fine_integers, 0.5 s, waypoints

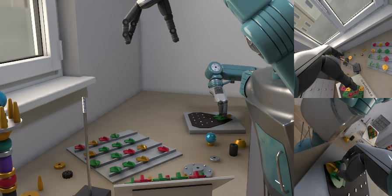R 217 -380 38, -10 7 -99, 15 99 5, 1, tips 18 33 105, 19 55 108, 6 44 63. L 561 88 416, 0 0 -100, -100 0 0, 96, tips 15 12 123, 21 -106 124, 4 -106 125. Base. Camera 618 846 464, -5 -96 -26, -100 6 -1
21694,-38031,3783,-2209,-30307,-915,123,1757,3349,10520,1904,5521,10837,639,4421,6341,56063,8752,41553,22220,-22207,1,9600,1520,1198,12310,2118,-10566,12424,410,-10619,12530,0,0,0

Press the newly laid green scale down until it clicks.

24571,-37075,3596,-2184,-30848,-1640,1016,1742,2814,10722,1806,6260,10834,640,4359,7321,56074,8704,41559,22222,-22216,-1,9600,1520,1198,12310,2118,-10566,12424,410,-10619,12530,21,-18,3
